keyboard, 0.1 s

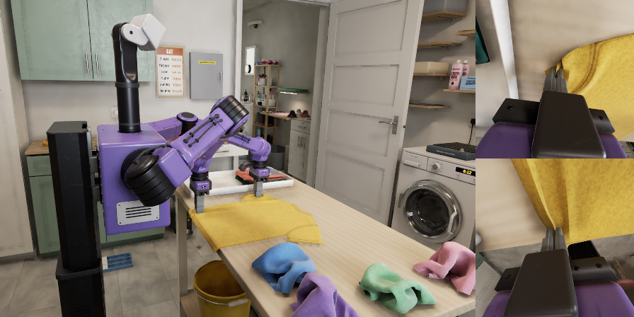R -137 502 1177, -1 100 0, 41 1 -91, 6. L 101 500 1359, 0 100 0, 40 1 -92, 4. Base. Camera 1357, 1 24 97, 100 -2 0

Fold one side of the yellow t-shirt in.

R> d1 r5 s2 i1 z2 L> d2 r13 s5 i1 x3
